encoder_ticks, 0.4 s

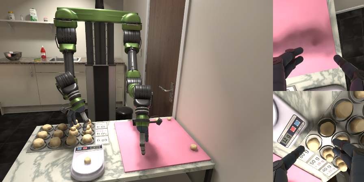R joints -5 12 112 24 -91 148, 551 -132 107, -1 1 -100, -71 -70 0, 64, tips 0 -41 146, 12 40 146, -12 40 147. L joints -6 35 73 4 -68 165, 733 162 87, 2 11 -99, 95 -32 -2, 71, tips 0 45 145, 12 -44 147, -12 -43 147. Torso joints 638. Base. Camera 1361 -34 563, -92 22 -32, 22 97 4
1989,2187,3322,2327,1008,3737,64,0,-41,146,12,40,146,-12,40,147,1981,2442,2882,2089,1269,3925,71,0,45,145,12,-44,147,-12,-43,147,638,0,0,2048

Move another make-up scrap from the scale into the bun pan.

1969,2322,3121,2312,1077,3723,64,0,-42,146,12,40,146,-12,41,147,2078,2413,2927,2038,1267,3938,71,0,44,146,12,-44,147,-12,-44,147,638,0,0,2048
